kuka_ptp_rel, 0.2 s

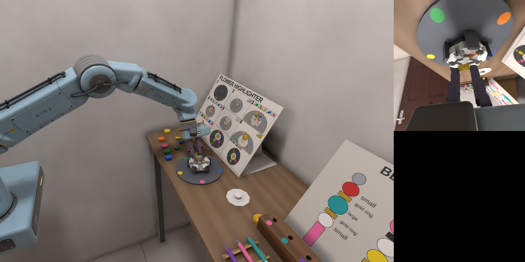R joints -3 59 9 64 -60 77 -85, 718 -9 73, 2 -45 -89, 100 0 2, 17. Torso joints 500. Base. Camera 403 -667 596, 38 77 -51, 90 -43 3

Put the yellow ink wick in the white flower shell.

PTP_REL {A1 -0.43, A2 -0.45, A3 -1.90, A4 2.93, A5 -1.77, A6 -1.34, A7 2.12}
GRIP(14.6)
